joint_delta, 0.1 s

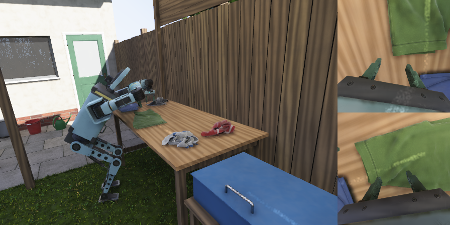R joints 144 8 -83 106 96 -94 89, 427 46 315, 22 3 -98, 18 -98 1, 67. L joints 137 38 -81 94 100 -104 -37, 548 195 311, -1 -2 -100, -100 8 1, 67. Torso joints 247. Base. Camera 354 -1878 776, 18 94 -28, 98 -20 -6

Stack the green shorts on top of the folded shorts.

R496478498490493505505497 L490500508499497498414496 B500500500
